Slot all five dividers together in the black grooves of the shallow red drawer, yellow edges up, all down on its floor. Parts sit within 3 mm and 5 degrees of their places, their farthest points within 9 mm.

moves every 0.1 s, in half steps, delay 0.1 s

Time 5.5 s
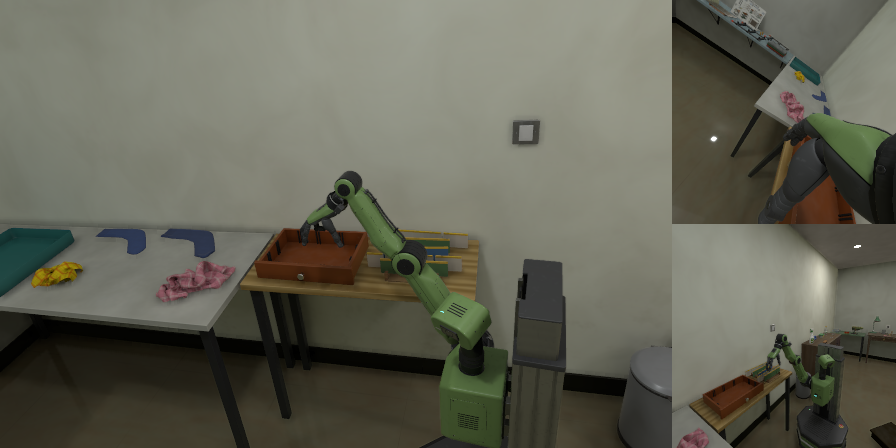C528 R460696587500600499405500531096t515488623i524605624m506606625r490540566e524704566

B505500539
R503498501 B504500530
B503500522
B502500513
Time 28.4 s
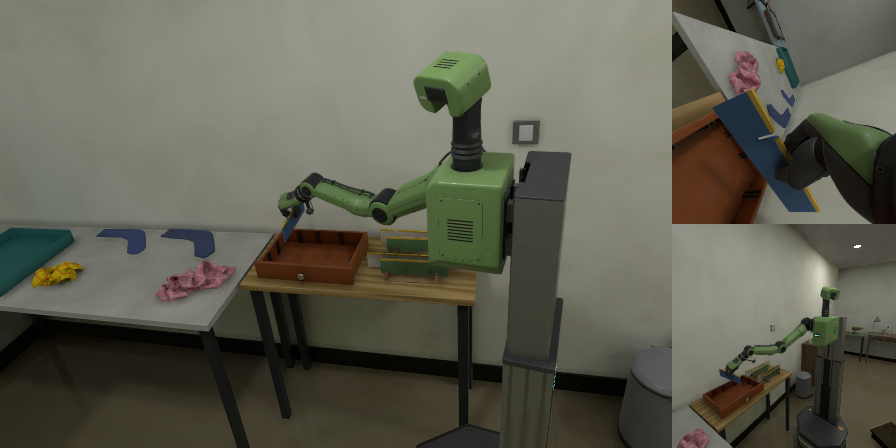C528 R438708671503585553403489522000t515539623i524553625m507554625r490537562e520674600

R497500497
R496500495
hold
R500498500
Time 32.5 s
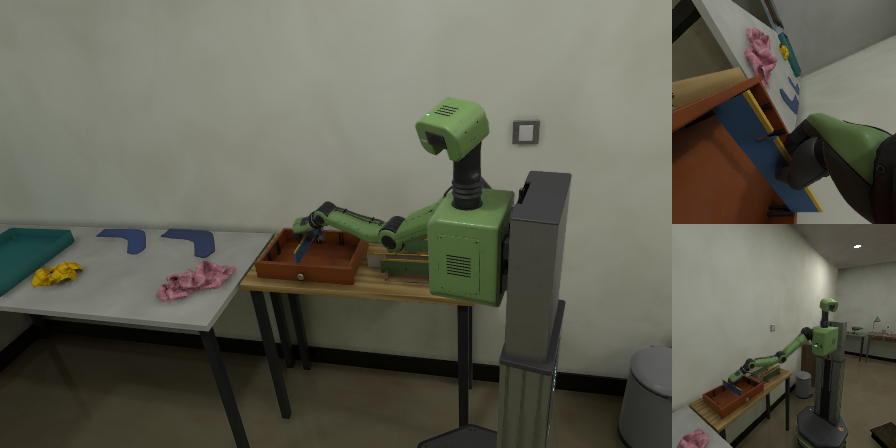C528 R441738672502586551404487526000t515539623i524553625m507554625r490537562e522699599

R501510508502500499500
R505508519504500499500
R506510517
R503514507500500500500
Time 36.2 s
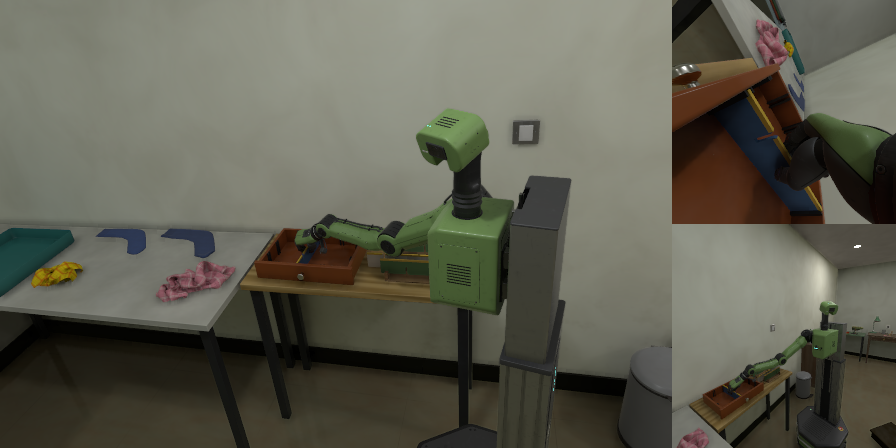C528 R441751672501586551404486526002t515537624i524554625m507555625r490537561e521704600

R500502500t500497500i500504500m500504500
Rt500497500
Rt500499500i500504500m500504500r500500501
R500498500t500499500r500501502
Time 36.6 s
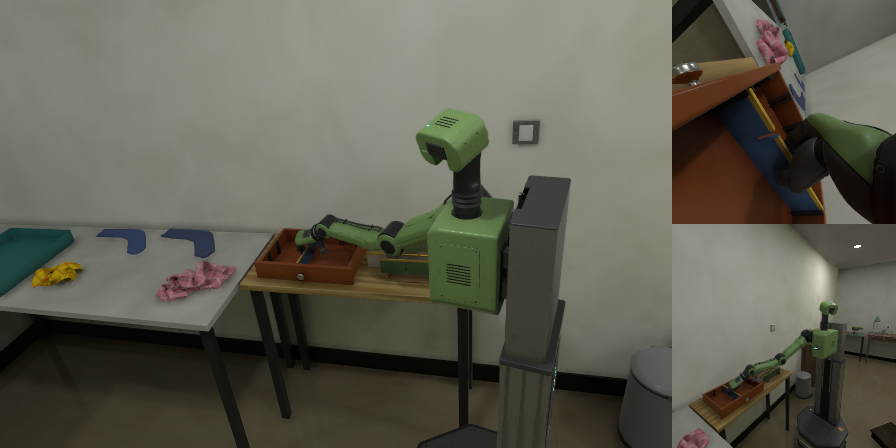C528 R441751672501586551404486526010t514534624i524558625m507559625r490538562e521704600

Rr500502503
Rt501499501r500502503
Rm499500500
R503500501
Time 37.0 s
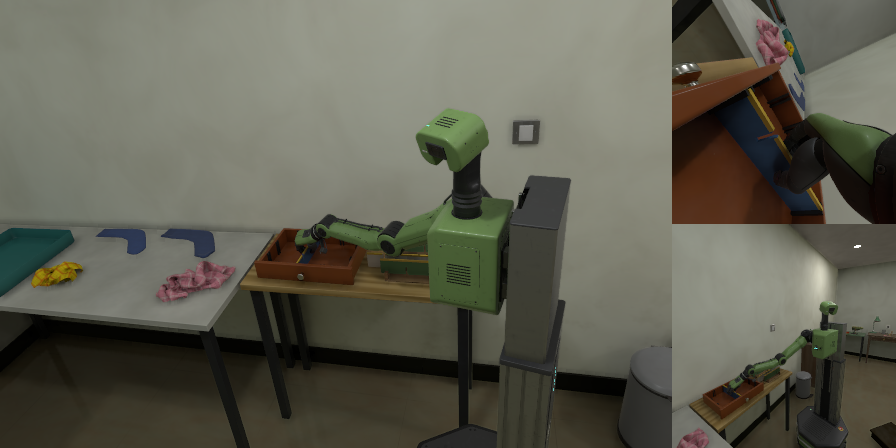C528 R441751672501586551404486526012t515533624i524560625m507561625r490540566e521704600

hold
hold
hold
R500474500502500499500t500499500i500501500
R500448500
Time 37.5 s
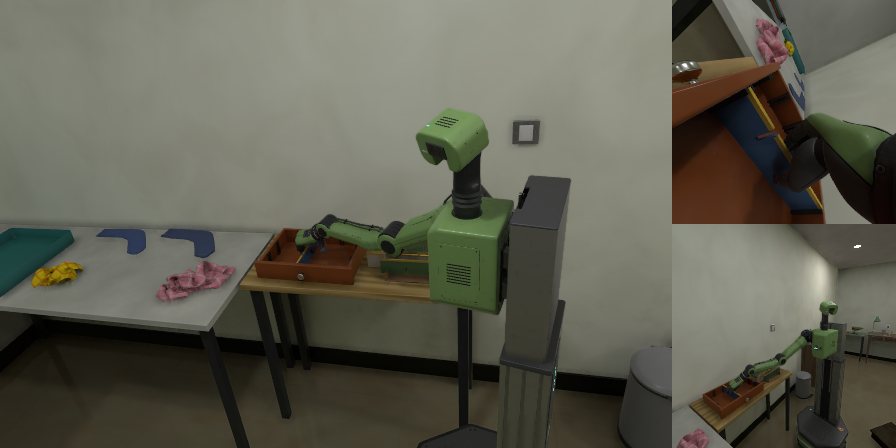C528 R441751672502586551404486526012t515533625i524560625m506561625r490540566e522705600

R508428499499506503500
R518430497494512507500
R531450497488520513500
R542474497483526517500
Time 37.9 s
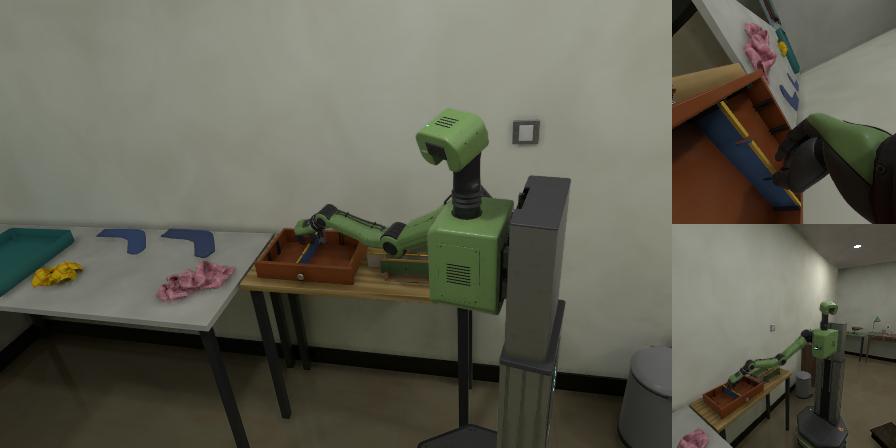C528 R443737672501587549406484531014t515532625i524561625m506561625r490540566e525707600

R547490495481530518500
R548494493482530520500
R550498490482530520500
R549500488482530520500
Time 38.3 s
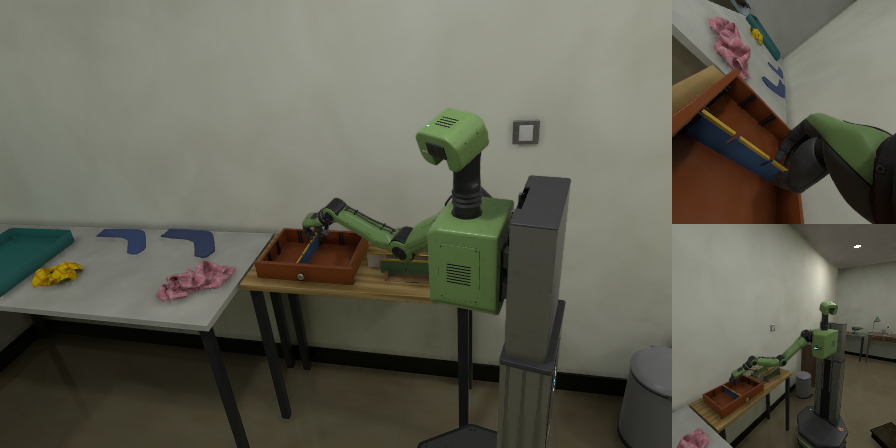C528 R453735670498593537418478552014t515532625i524561625m506561625r490540566e534714601

R549500488482532520500
R549500488482532520500
R549498488484532519500
R549496488484532519500
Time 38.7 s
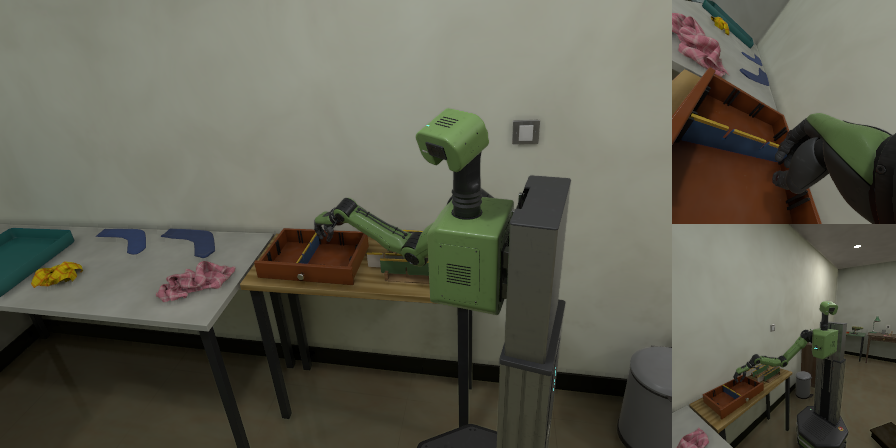C528 R462735668492596526435475572014t515532625i524561625m506561625r490540566e543719602

R547496489484532519500
R545496489485532516500
R546498487485532516500
R545500483485532518500
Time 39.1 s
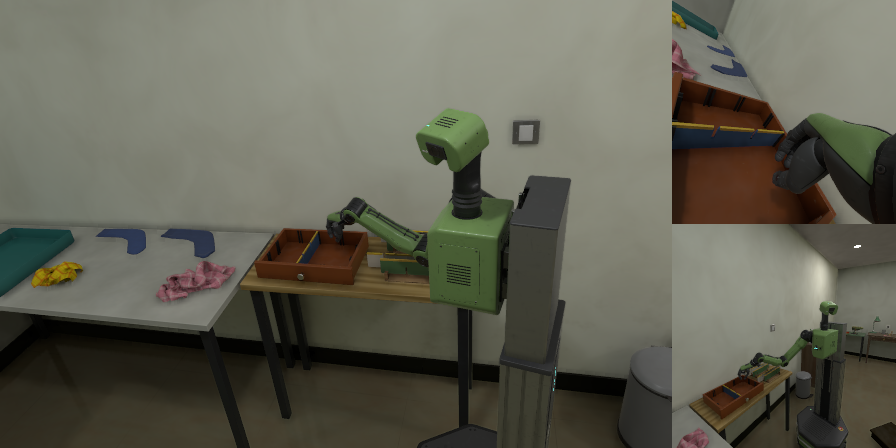C528 R472735665484597518456477587014t515532625i524561625m506561625r490540566e552721603

R545504479485532518500
R545504477485532518500
R546508474485532518500
R543510473487530518500
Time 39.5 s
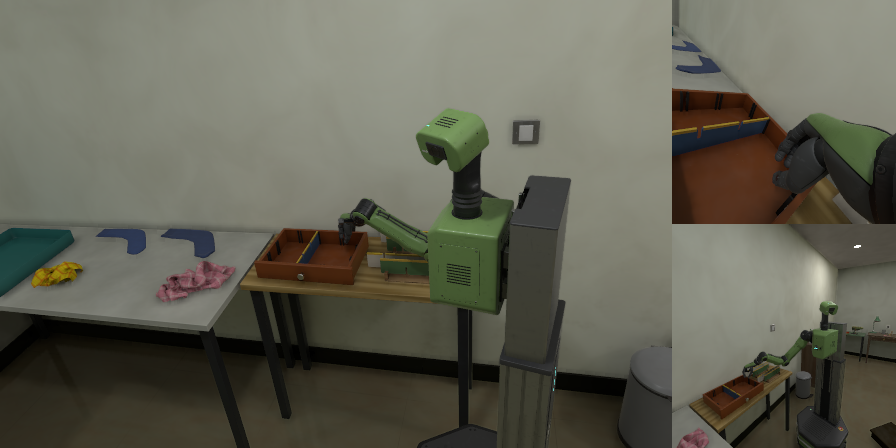C528 R481735661475596512480482596014t515532625i524561625m506561625r490540566e561724602

R535510474490524514500
R526506479493518511500
R513504489496510506500
hold
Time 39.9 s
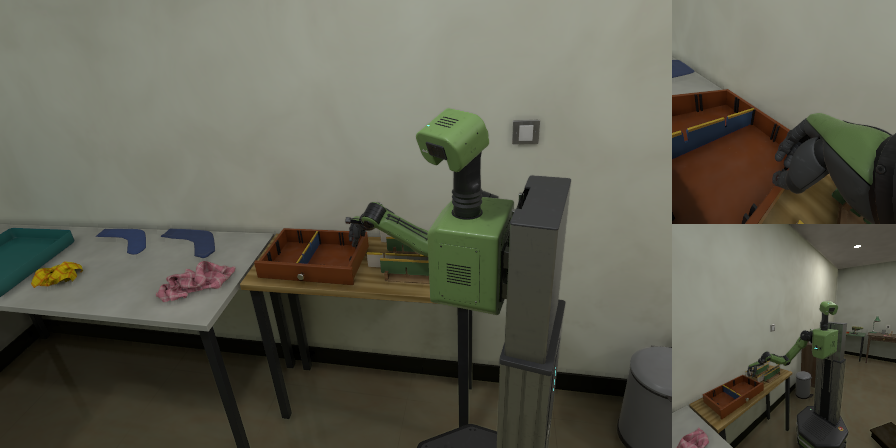C528 R487737656467594511497488599014t515532625i524561625m506561625r490540566e568726602

R499502498
hold
B500500499
B500500491
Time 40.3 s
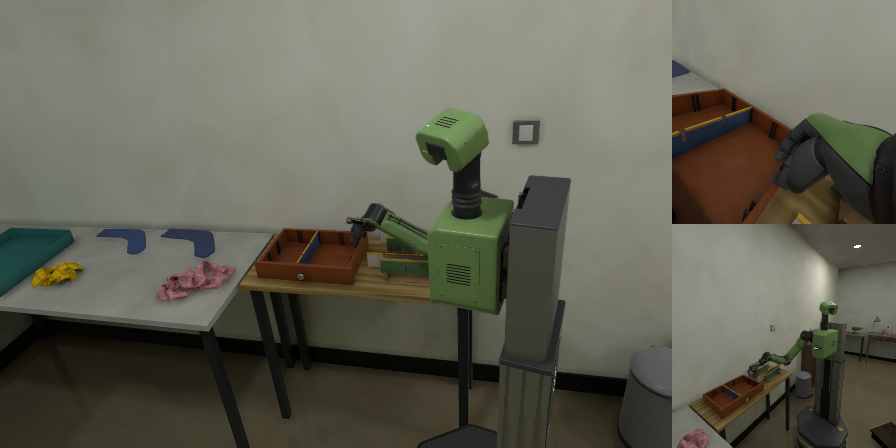C528 R488737656467594510498488599014t515532625i524561625m506561625r490540566e568726601

B500500476
R501500502 B500500458
B500500443
R503498501 B500500434
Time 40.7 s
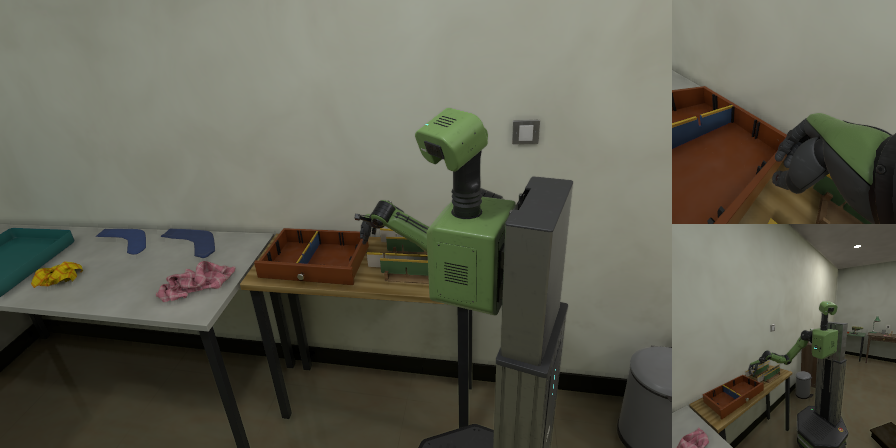C528 R504737664468594514508488599014t515532625i524561625m506561625r490540566e578726601

R502500499 B500500428
R502500499 B500500428
B500500432
B500500443
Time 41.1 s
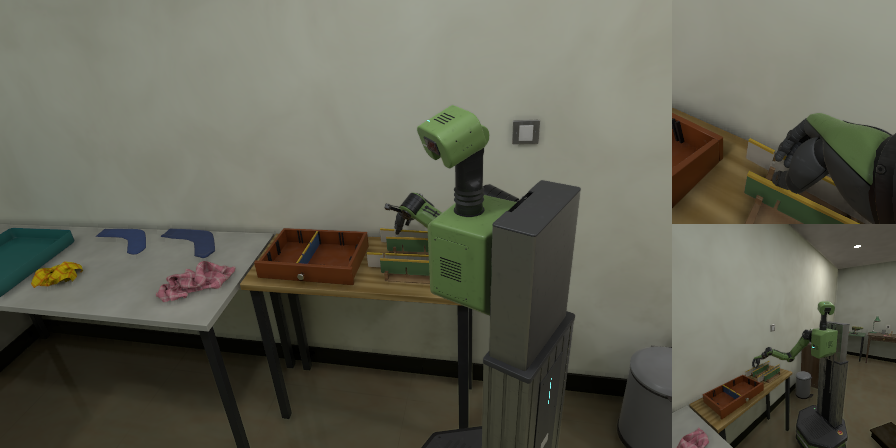C528 R537737673472594520528488595014t515532625i524561625m506561625r490540566e597726597

B500500456
R497498499 B500500473
hold
R496498500
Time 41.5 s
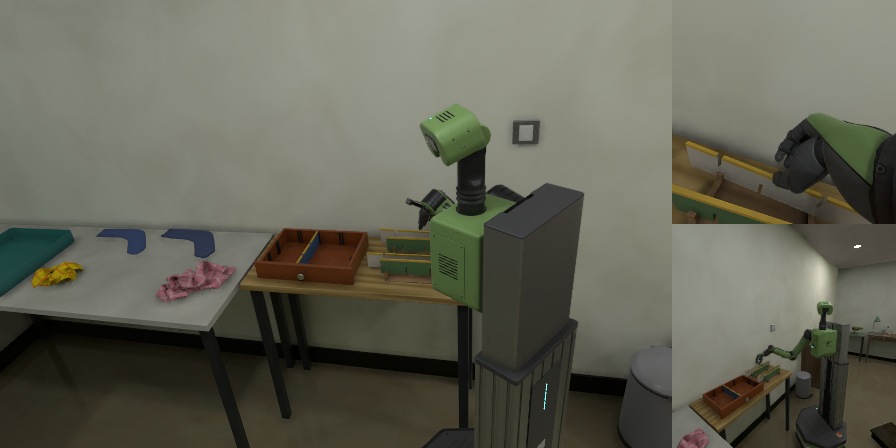C528 R552737676474594522536488592014t515532625i524561625m506561625r490540566e605726594

hold
hold
hold
R504516500498500501500
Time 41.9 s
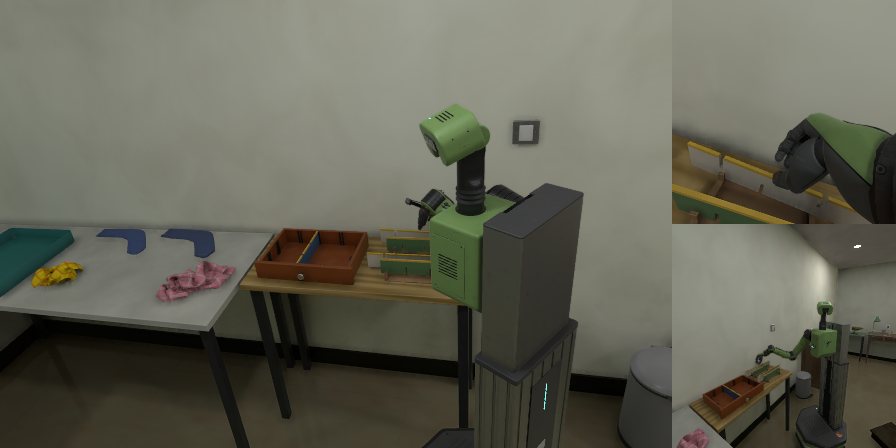C528 R551737675473594522536488593014t515532625i524561625m506561625r490540566e605726595

R506532500496502500500
R506540500
R502534499499500503500
R502528499
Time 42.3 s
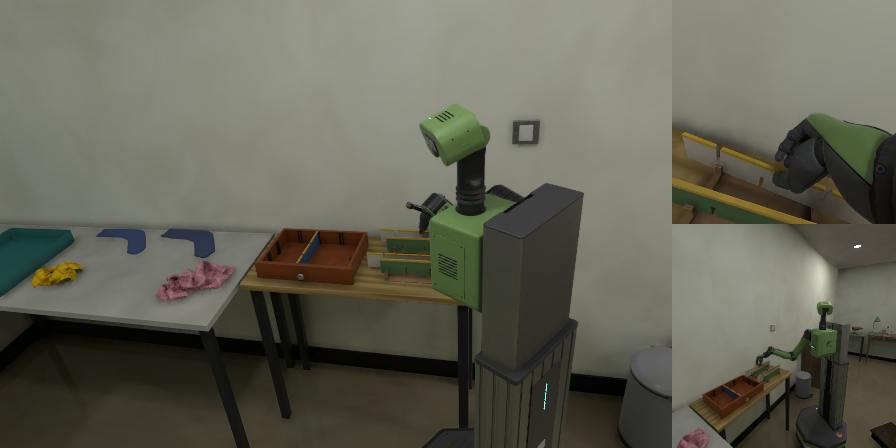C528 R552744675473594520536490593014t515532625i524561625m506561625r490540566e606727593

R500522500501500502500
R500512500
hold
hold
